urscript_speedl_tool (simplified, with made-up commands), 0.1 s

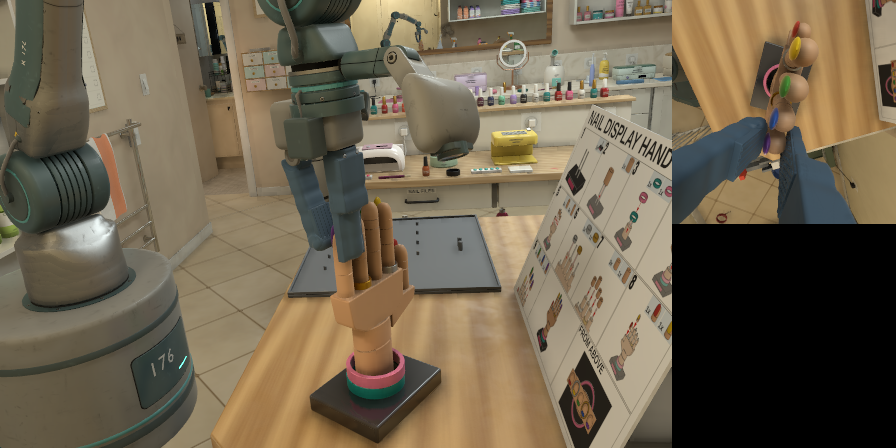R -9 201 513, 4 100 -3, 74 -5 -67, 17. Camera 1291, -3 33 95, 100 10 0

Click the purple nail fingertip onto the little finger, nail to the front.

speedl(in_tool([0.001, 0.004, -0.029, 0.00, 0.00, 0.00]), a=5)
rq_move(255)
